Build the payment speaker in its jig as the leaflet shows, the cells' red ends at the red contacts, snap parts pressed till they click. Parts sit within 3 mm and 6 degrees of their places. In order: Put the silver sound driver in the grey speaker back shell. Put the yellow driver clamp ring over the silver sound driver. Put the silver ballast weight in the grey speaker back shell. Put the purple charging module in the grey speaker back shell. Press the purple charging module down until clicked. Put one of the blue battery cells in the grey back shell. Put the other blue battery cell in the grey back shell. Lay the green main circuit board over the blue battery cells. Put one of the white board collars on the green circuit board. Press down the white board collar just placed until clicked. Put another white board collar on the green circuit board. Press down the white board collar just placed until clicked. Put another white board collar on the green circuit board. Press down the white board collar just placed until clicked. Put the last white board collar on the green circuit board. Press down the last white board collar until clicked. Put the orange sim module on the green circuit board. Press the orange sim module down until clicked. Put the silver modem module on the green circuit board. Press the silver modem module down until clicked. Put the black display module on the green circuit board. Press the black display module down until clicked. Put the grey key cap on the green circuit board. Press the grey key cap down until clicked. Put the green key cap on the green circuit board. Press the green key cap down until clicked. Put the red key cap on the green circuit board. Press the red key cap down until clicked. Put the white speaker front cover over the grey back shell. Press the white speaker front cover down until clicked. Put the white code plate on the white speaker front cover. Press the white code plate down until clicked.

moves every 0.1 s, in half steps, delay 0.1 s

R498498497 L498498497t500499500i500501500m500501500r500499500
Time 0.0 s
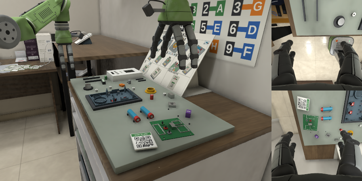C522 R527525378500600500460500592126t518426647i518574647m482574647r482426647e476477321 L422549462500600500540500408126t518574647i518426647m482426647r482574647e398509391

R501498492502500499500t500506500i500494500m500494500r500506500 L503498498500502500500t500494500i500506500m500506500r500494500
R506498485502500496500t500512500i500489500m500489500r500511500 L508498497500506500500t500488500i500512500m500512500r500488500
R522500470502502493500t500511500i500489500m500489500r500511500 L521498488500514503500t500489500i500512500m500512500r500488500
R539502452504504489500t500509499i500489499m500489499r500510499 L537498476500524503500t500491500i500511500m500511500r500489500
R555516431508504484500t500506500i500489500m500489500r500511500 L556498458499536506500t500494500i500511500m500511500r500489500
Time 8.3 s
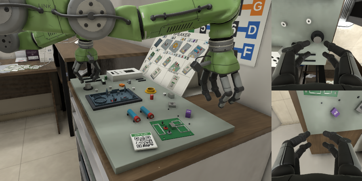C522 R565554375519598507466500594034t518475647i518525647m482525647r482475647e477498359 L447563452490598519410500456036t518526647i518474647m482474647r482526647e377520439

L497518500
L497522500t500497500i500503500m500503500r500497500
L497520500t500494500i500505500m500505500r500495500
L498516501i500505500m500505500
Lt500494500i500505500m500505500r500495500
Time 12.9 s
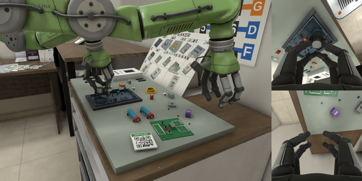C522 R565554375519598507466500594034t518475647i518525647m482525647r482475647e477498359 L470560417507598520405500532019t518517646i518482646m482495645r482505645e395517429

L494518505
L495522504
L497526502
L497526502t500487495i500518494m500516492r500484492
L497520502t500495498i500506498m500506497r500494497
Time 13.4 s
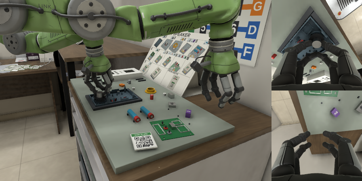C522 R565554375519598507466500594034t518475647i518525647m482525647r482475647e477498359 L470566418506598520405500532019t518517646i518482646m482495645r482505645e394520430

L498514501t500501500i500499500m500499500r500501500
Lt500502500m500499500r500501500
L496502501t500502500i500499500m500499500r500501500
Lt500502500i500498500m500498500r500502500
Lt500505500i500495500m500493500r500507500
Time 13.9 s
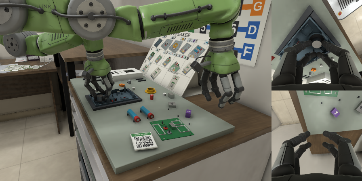C522 R565554375519598507466500594034t518475647i518525647m482525647r482475647e477498359 L469568418506598519405500532025t518520646i518479647m482492646r482508646e393522430

Lt500507500i500491499m500485500r500515500
Lt500504501i500491500m500485501r500515501
Lt500501500i500494500
L498494501t500499500i500498500
L498486501i500502500m500498500
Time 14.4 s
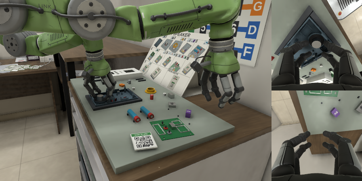C522 R565554375519598507466500594034t518475647i518525647m482525647r482475647e477498359 L469568418506598519405500532039t518525647i518470646m482477647r482523647e393522430

L505478503500502500500i500504500
L516468510500506500500i500505500r500501500
L535464518500510500500t500505500i500498500m500494500r500507500
L557470527500516500500
L577480536500522500500
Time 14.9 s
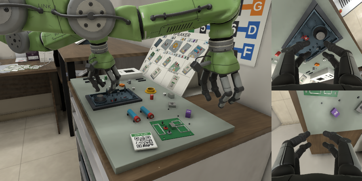C522 R565554375519598507466500594034t518475647i518525647m482525647r482475647e477498359 L477561421507598519408499539041t518529647i518472646m482472647r482528647e400517430

L594488545500528497500t500502500m500497500
L604496551500530497500i500499500e577476508
L608498553500530497500e580466514
Re503496500 L606498551500530497500e584466516
L602500549500530497500
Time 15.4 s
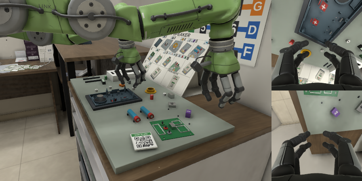C522 R566554375519598507466500594034t518475647i518525647m482525647r482475647e477498359 L504560434512598517421499561045t518530647i518470646m482469647r482531647e420510432

R496496501 L594504545499528496500
L578510538499524496500
L555516528500518497500
L531514517500510497500
L515510509499506496500
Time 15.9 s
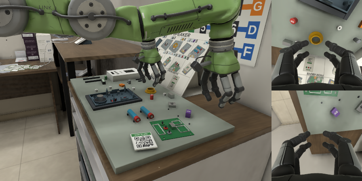C522 R566554375519598507466500594034t518475647i518525647m482525647r482475647e477498359 L522563443515598514433499575045t518530647i518470646m482469647r482531647e435503436

hold
hold
hold
hold
L497506500
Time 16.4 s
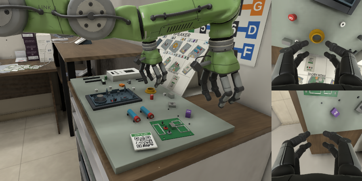C522 R565554375519598507466500594034t518475647i518525647m482525647r482475647e477498359 L523564444517598514434500575045t518530647i518470646m482469647r482531647e435504437

L496514498
L494520499502498499500
L494524499t500497500i500502500m500503500r500497500
L496522501500500500500t500495500i500504500m500505500r500495500
L498514501t500495500i500504500m500505500r500495500
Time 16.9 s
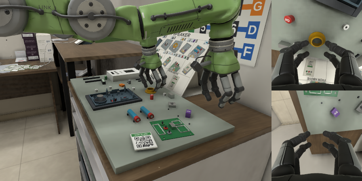C522 R565554375519598507466500594034t518475647i518525647m482525647r482475647e477498359 L523569443517598515434500575042t518529647i518471646m482471647r482529647e435505436

L498506501500500500500t500495500i500504500m500505500r500495500
L496504501t500495500i500504500m500505500r500495500
Lt500495500i500504500m500505500r500495500
Lt500500499i500504500m500505500r500495500
Lt500501500i500500501m500505500r500495500
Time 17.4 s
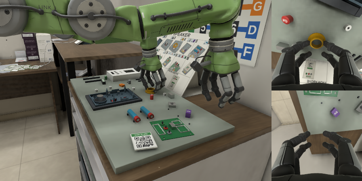C522 R565554375519598507466500594034t518475647i518525647m482525647r482475647e477498359 L523570443516598515434500575034t518524647i518474647m482479647r482521647e435506436

Li500500499m500505500r500495500
Lm500505500r500495500
Lm500506500r500495500
Li500499501m500506500r500495500
Li500499501m500506500r500495500
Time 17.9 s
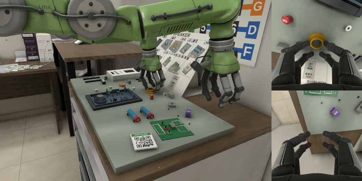C522 R566554375519598507466500594034t518475647i518525647m482525647r482475647e477498359 L523570443516598515434500575035t518525647i518474646m482487647r482514647e435506436

Lm500506500r500495500
Lm500506500r500495500
Lm500506500r500495500
Lr500495500
Lt500495499i500505499m500505497r500495498
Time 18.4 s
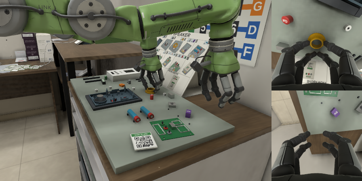C522 R565554375519598507466500594034t518475647i518525647m482525647r482475647e477498359 L523570443516598515434500575035t518525647i518474646m482494647r482508647e435506436

Lt500488496i500515496m500514492r500486493
Lt500482494i500524492m500522487r500479487
Lt500482493i500526490m500523486r500478486
Li500527490m500523487r500478487
hold
hold
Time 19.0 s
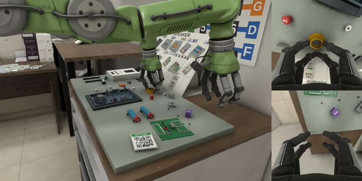C522 R565554375519598507466500594034t518475647i518525647m482525647r482475647e477498359 L523570443516598515434500575032t518522646i518474646m482495646r482506645e435506436

L496498501
L496496501
L497488500t500486496i500524492m500519490r500482491
L497476500t500492498i500516495m500512494r500489495
L488464497t500494499i500514496m500510496r500491496
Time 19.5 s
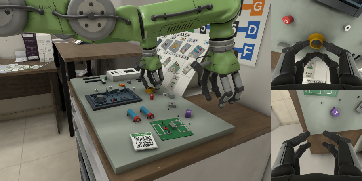C522 R566554375519598507466500594034t518475647i518525647m482525647r482475647e477498359 L523568443516598515434500575032t518522646i518474647m482495646r482506646e435505436

L475458491500496500500
L454460480500494500500t500492498i500515496m500511495r500489495
L432466472500490500500t500489497i500517495m500514493r500486494
Re504498502 L409482462500488500500t500487496i500519494m500517492r500484492e432524485
L396492455501486502500t500486495i500522492m500519490r500482490
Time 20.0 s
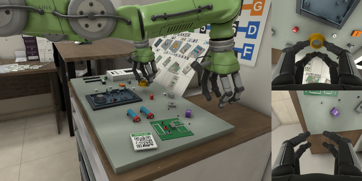C522 R566554375518598507466500594034t518475647i518525647m482525647r482475647e477498359 L512560438516597515430501572032t518523647i518475647m482495646r482506646e427508435

L386498449501484502500t500485494i500525490m500521488r500480488
L385502448500482503500t500483493i500527489m500523486r500478487
L386502449500484503500m500523487
L392504453500484503500
L408510460500486503500t501484494
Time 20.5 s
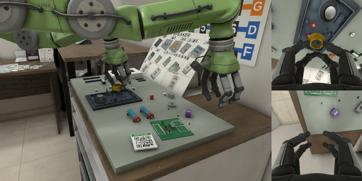C522 R565554375518598507466500594034t518475647i518525647m482525647r482475647e477498359 L481560423514597518420500560031t518522646i518474647m482496646r482506645e400517430

L427514468500490503500
L451514477501494502500
L470512488500496500500
Lt500490497i499520493m500516492r500485493
Lt500494499i499514496m500510496r500491496
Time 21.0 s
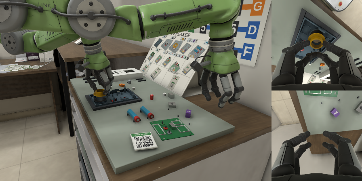C522 R565554375519598507466500594034t518475647i518525647m482525647r482475647e477498359 L470563417513597518417500556032t519522646i518474647m482496646r482506646e391520431

hold
Lt500493498m500510495
hold
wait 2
L497502500
L496506498
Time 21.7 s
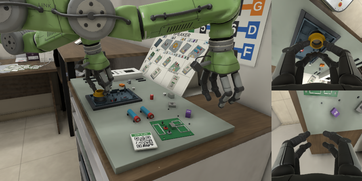C522 R565554375519598507466500594034t518475647i518525647m482525647r482475647e477498359 L470563417512598518417500556032t519523647i518475647m482495646r482507646e392520431

L498510497499500498500
L497512500
L498514501
L498514501
L498510501
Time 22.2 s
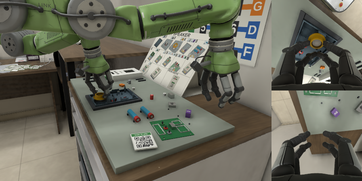C522 R565554375519598507466500594034t518475647i518525647m482525647r482475647e477498359 L470566417513598518417501556032t519523647i518475647m482495646r482507646e391522431

L496506501
L496502501
hold
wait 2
L497504502
L497508502
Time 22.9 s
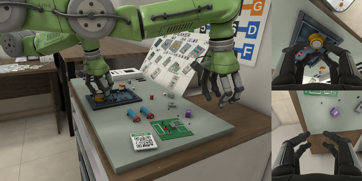C522 R565554375519598507466500594034t518475647i518525647m482525647r482475647e477498359 L470568417513598518417501556032t518523647i518475647m482495646r482507646e391523431

L494514502i500515495m500511495r500489495
L492522503t500490497i500517494m500514493r500486493
L492526503t500488496i500519493m500516491r500484492
L492528503t500485495i500521493m500518490r500482490
L494528505t500484494i500524492m500520488r500479489
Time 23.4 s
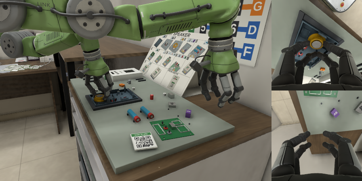C522 R565554375519598507466500594034t518475647i518525647m482525647r482475647e477498359 L470568417514598517417502556032t518522646i518474646m482496646r482506646e390523431

Lt501482494i500526491m500522487r500477487
Lt501483494
hold
L492528503
L492530503
L491534505
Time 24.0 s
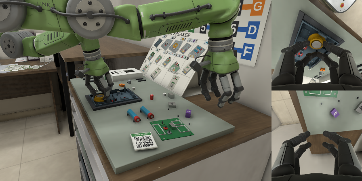C522 R565554375519598507466500594034t518475647i518525647m482525647r482475647e478498359 L470568417514598516417502556032t518522645i518474646m482496646r482506646e390524431

L491536505
L491540505
L491540505
hold
hold
L492528503
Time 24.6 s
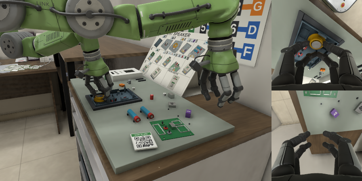C522 R565554375519598507466500594034t518475647i518525647m482525647r482475647e478498359 L470569417514598516417503556032t518521645i518474645m482496646r482506646e390524431

L494516502r500478488
L497504500t500490498i500520495m500511493r500488493
L497494500t501500500i500507499m500490499r500508499
L497494500t500507501i500497501m500476501r500522501
L497494500t500508501i500495501m500476502r500523502
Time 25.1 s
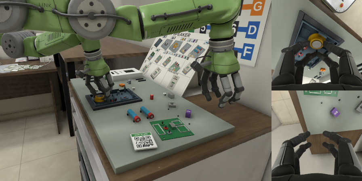C522 R566554375519598507466500594034t518475647i518525647m482525647r482475647e477498359 L470568417513598517417501556033t518523646i518475646m482492644r482509644e391523431

Lt500507501i500494501
Lt500503500i500497500
hold
Lt500499500
L497498502m500499500
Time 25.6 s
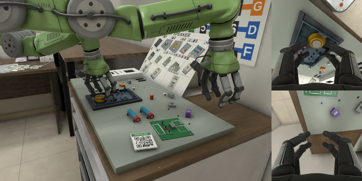C522 R565554375519598507466500594034t518475647i518525647m482525647r482475647e477498359 L470567417513598518417501556045t518531646i518470647m482471647r482529647e391523431

R493498508 L495488504
R489498519500500497500 L493474508500498500500
R481498538 L488458520500496500500
R473498557501500494500 L477450539500494500500
R463498582502500493500 L462450568498492501500
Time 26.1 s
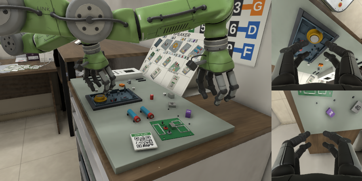C522 R563554381520598507466500594034t518475647i518525647m482525647r482475647e476500361 L469561419513598518416501554044t518530647i518470647m482470647r482529647e390521431

R455498599504500492500 L451458590498490501500
R453498608503500490500 L442474607500488500500
R451500612503500490500e462518545 L437490613501486502500e467502516
R453508611504500492500 L435498618500484503500
R455516604504500492500 L435500618501484502500
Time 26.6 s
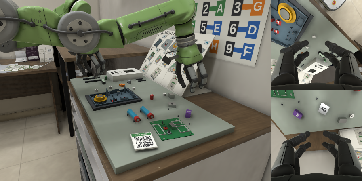C522 R551554410528595510466501594034t518475647i518525647m482525647r482475647e463508373 L453554447510598517410501544044t518530647i518470647m482470647r482530647e375520438

R461528587502498493500 L435502615501486502500
R469530568502498493500 L438500609502486503500
R481528543 L446500596502486503500
R489522524 L457500577501490502500
R496512508502500499500 L471500551501494502500
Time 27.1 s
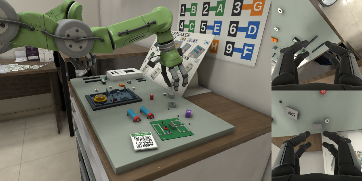C522 R544561426532594511466501594034t518475647i518525647m482525647r482475647e458512379 L438554473507598518406501534044t518530647i518470647m482470647r482530647e366521437

R496504501 L482502529501496502500
L491500512
hold
hold
hold
hold
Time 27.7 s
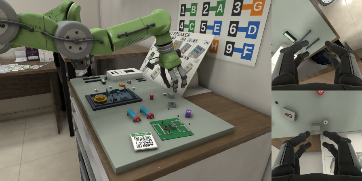C522 R543562426533594511466501594034t518475647i518525647m482525647r482475647e458513379 L436554477506598519405500532044t518530647i518470647m482470647r482530647e366521437

hold
R500500497
hold
L499500498
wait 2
Lr500501500
R499498498 Lt500507502i500494502m500494502r500507502
Lt500521504i500480504m500479504r500521504
Lt500531503i500466502m500465502r500534502
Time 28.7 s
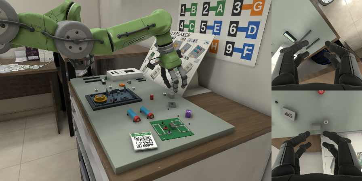C522 R544562426533594511466501594034t518475647i518525647m482525647r482475647e458513379 L436554477506598519405500532051t518534648i518467648m482467648r482533648e366521437

Lt500534498i500464498m500464498r500536498
Lt500525496i500474496m500475496r500525496
hold
hold
hold
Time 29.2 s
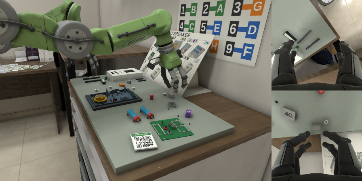C522 R544562426533594511466501594034t518475647i518525647m482525647r482475647e458513379 L436554477506598519405500532126t518574647i518427647m482427647r482573647e366521437

R496504498 Lt500494500i500503500m500502500r500498500
R495512497501502502500 Lt500487500i500508500m500508500r500492500
R493520495 Li500511500m500511500r500489500
R496524495t500504500i500497500m500497500r500503500 Lt500491499i500511499m500510499r500490499
R498522497t500507500i500495500m500495500r500505500 Lt500494499i500510499m500510499r500490499
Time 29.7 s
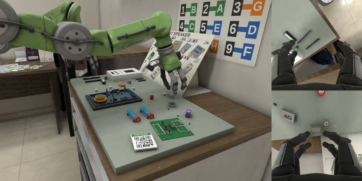C522 R543564426532594511467500594034t518475647i518525647m482525647r482475647e457514378 L436554477506598519405500532113t518563647i518434647m482434647r482566647e366521437

R499514498i500495500m500495500r500505500 Lt500495500i500511500m500510500r500489500
R499508498t500507500i500495500m500495500r500506500 Lt500495500i500512500m500511500r500488500
Rt500501499i500498500m500495500r500506500 Lt500495500i500512500m500512500r500488500
Ri500499500m500495500r500506500 Lt500493500i500512496m500511497r500488496
R497498500m500494500r500506500 Lt500492500i500512490m500512492r500488491
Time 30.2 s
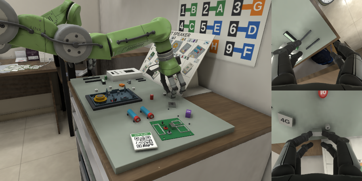C522 R543568425532594511467500594023t518482648i518521647m482518647r482482647e457515378 L436554477506598519405500532087t518554647i518451647m482450647r482549647e366521437

Rm500494500r500506500 Lt500492500i500513485m500513486r500487485
Rm500494500r500506500 Lt500492496i500511488m500512487r500489488
Rm500494500r500506500 Lt500491492i500510493m500510491r500490492
Rm500494500r500506500 Lt500491489i500510498m500510497r500490498
Rm500494499r500505499 Lt500488488i500511499m500510499r500489499
